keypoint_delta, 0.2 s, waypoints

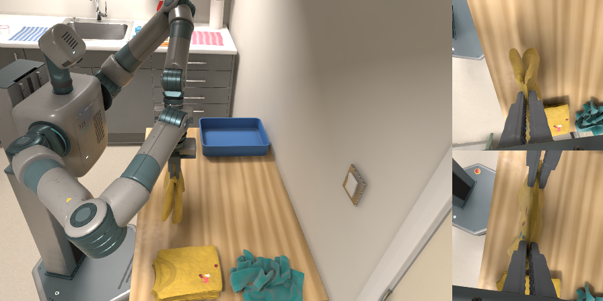R -109 743 826, -3 97 25, 99 0 13, 6. L -125 743 942, 3 97 -26, 99 1 13, 6. Base. Camera 1798, 5 61 79, 100 -8 0

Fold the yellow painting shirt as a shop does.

R501504534504500501495500500 L501503535495501500504501501 B500500500
